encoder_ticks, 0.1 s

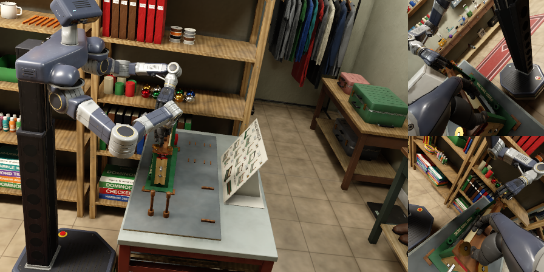R joints 31 79 -87 89 107 -68 -53, 428 -7 235, 0 0 -100, -26 97 0, 32, tips 10 28 123, 24 74 125, 7 75 125, -10 40 66, -21 39 59. L joints 70 70 -77 85 106 -100 -87, 404 300 233, 0 0 -100, 26 97 0, 38, tips 21 -21 124, 24 -74 126, 6 -74 125, -10 -40 66, -21 -39 59. Torso joints 667. Base. Camera 511 -1581 1114, 6 89 -46, 99 0 14
2399,2943,1055,3055,3266,1273,1446,32,10,28,123,24,74,125,7,75,125,-10,40,66,-21,39,59,2839,2848,1169,3018,3259,909,1063,38,21,-21,124,24,-74,126,6,-74,125,-10,-40,66,-21,-39,59,667,0,0,2048

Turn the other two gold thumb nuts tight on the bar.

2429,2941,1050,3084,3265,1272,1445,45,10,14,124,24,74,125,6,74,125,-10,40,66,-21,39,59,2820,2855,1175,2986,3258,905,1050,41,16,-18,124,24,-74,126,6,-74,125,-10,-40,66,-21,-39,59,666,0,0,2048
